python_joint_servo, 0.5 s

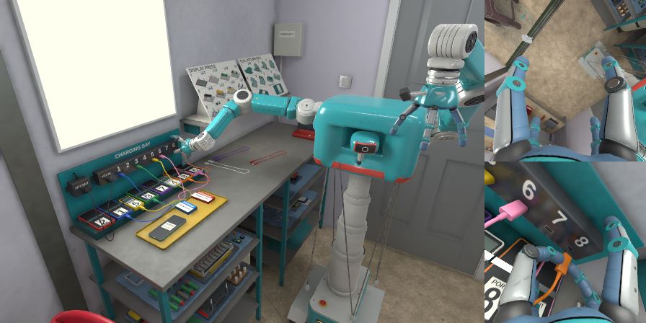R joints 51 94 -81 81 -145 73 27, 365 -828 159, -1 -90 -43, -100 1 -1, 11, tips 0 -11 111, 76 0 121, 0 13 112, -76 0 122. L joints 127 36 -104 32 -52 113 -68, 538 219 488, 0 -1 -100, 0 -100 1, 126, tips 0 73 123, 73 0 123, 0 -73 123, -73 0 123. Torso joints 515. Base. Camera 1344 216 741, -76 -50 -42, -55 84 -2
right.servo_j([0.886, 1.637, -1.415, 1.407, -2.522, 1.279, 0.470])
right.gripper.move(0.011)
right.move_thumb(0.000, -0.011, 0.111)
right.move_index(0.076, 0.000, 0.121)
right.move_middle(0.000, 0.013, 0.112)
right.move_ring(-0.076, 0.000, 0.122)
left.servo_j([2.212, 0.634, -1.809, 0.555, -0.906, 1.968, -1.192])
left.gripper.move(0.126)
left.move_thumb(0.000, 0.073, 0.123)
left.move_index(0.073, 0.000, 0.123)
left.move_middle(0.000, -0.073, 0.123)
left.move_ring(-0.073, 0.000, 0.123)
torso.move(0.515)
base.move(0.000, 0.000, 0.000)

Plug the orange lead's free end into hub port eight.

right.servo_j([0.883, 1.629, -1.413, 1.355, -2.516, 1.242, 0.444])
right.gripper.move(0.000)
right.move_thumb(0.000, 0.002, 0.100)
right.move_index(0.075, 0.000, 0.122)
right.move_middle(0.000, -0.008, 0.094)
left.servo_j([2.212, 0.632, -1.809, 0.553, -0.907, 1.968, -1.192])
